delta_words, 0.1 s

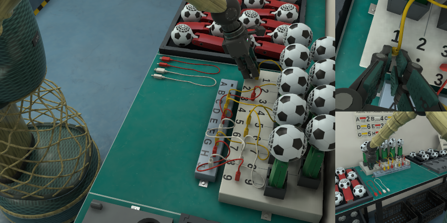R 228 814 938, 39 91 -12, -28 -1 -96, 11. Camera 889, -4 73 69, 100 5 0

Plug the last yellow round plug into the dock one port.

R left 1 up 1 near 1 tipaway 0 open 10
